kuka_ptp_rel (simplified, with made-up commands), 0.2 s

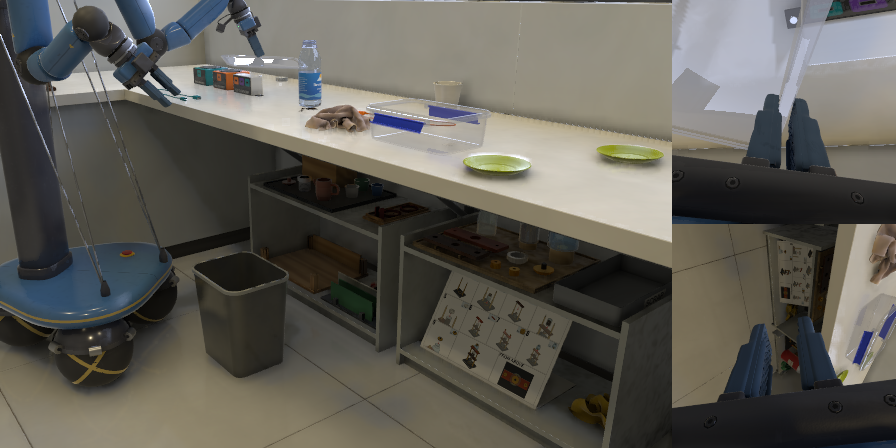R joints 36 -8 124 38 -93 14, 449 -317 868, 61 31 -73, 42 65 63, 26. L joints 39 14 113 5 -103 -12, 473 508 899, 37 18 -91, -41 91 1, 12. Torso joints 622. Base. Camera 1005 -1792 1091, -11 94 -33, 99 11 0

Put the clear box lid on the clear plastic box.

R: PTP_REL {A1 7.62, A2 -1.03, A3 -2.74, A4 6.28, A5 -1.72, A6 -3.16}
L: PTP_REL {A1 0.52, A2 -5.61, A3 6.91, A4 2.83, A5 -1.51, A6 -4.85}
L: GRIP(0.0)
